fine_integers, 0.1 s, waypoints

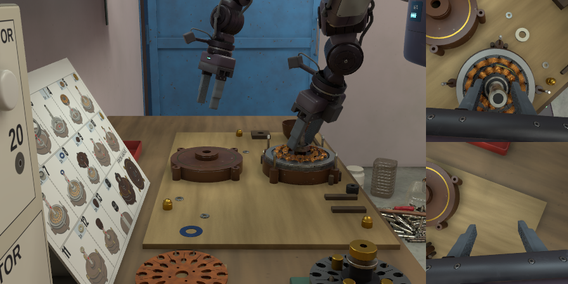R 571 -213 962, 24 11 -96, 42 -91 0, 68. L 367 -3 922, 29 -29 -91, -71 -70 0, 47. Base. Camera 552 954 1214, 0 -96 -29, -100 0 0
57057,-21304,96232,-29850,-6617,-3995,6835,36718,-261,92234,27015,-11326,5756,4695,0,0,0

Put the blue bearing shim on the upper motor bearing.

57005,-21238,96290,-29835,-6700,-3984,6835,36651,-142,93219,27006,-11310,5780,4694,22,-20,3
